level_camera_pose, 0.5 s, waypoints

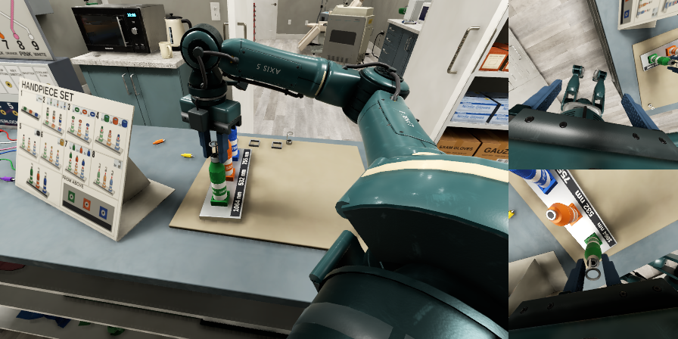R -84 287 421, -1 100 0, 88 1 -48, 31. L -241 53 129, 0 100 0, 68 0 73, 110. Base. Head -47 38. Camera 455, 0 62 79, 100 0 0
R479572355499600500588501452031 L440513282500600500568500573110 B500500500 E500500

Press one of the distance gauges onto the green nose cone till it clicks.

R479562355
